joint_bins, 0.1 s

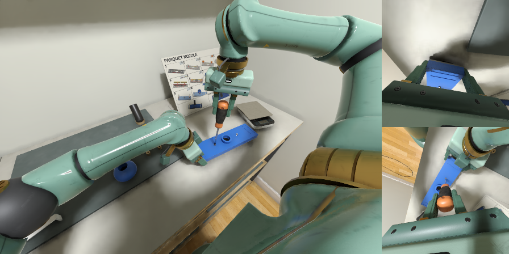R joints 153 72 -118 128 154 -120 149, 386 -316 209, 0 -1 -100, 81 59 -1, 31. L joints 91 -14 -90 77 102 -77 13, 399 -241 26, -7 -42 -90, 99 -16 0, 79. Torso joints 212. Base. Head -37 44. Camera 189 -49 448, 57 -43 -70, -60 -80 0

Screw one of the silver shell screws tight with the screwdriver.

126 128 130 126 130 126 116 51 128 128 128 127 128 128 128 161 128 128 128 128 128 128
